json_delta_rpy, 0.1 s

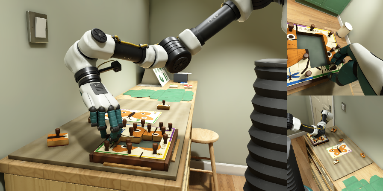R 447 -432 57, -1 3 -100, 32 95 3, 28, tips 15 25 125, 23 69 126, 7 69 126, -10 40 61, -22 40 56. Base. Camera 902 -29 277, -82 -54 -19, -55 84 1

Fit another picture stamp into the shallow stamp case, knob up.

{"arm": {"grip": 0.28, "ring": {"ring_x": 0.0, "ring_y": 1.0, "ring_z": 1.1}}}
